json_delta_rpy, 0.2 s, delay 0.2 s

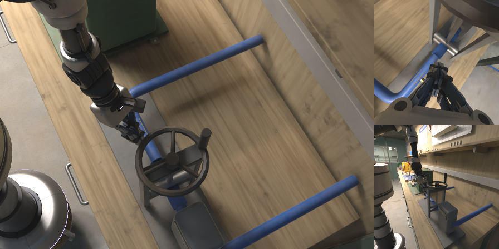R 204 -425 1053, -15 -45 -88, -95 31 0, 0. Camera -148 -585 2078, 38 4 -92, 29 -95 8

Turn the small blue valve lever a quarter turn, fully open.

{"arm": {"position": {"x": 18.5, "y": 19.2, "z": -4.9}, "rotation": {"roll": -0.1, "pitch": -0.1, "yaw": 1.6}}}
